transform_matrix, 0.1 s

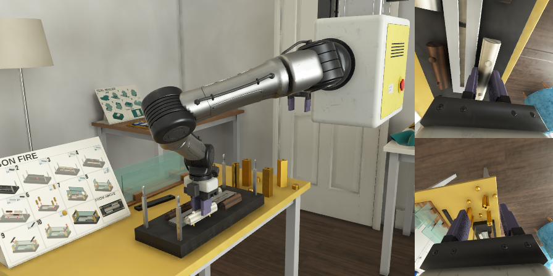R 340 -360 1109, 0 0 -100, -100 1 0, 60. L 375 271 880, 0 0 -100, -100 1 0, 24. Base. Camera -319 1151 1369, 59 -78 -23, -80 -60 -3
right matrix: -0.014 -1.000 -0.001 0.340 -1.000 0.014 -0.003 -0.360 0.003 0.001 -1.000 1.109; gripper: 0.060
left matrix: -0.014 -1.000 0.003 0.375 -1.000 0.014 -0.005 0.271 0.005 -0.003 -1.000 0.880; gripper: 0.024
base: 0.000 0.000 0.000

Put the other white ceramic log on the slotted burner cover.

right matrix: -0.013 -1.000 -0.001 0.340 -1.000 0.013 -0.001 -0.360 0.001 0.001 -1.000 1.109
left matrix: -0.014 -1.000 0.003 0.376 -1.000 0.014 -0.005 0.271 0.005 -0.003 -1.000 0.875; gripper: 0.000
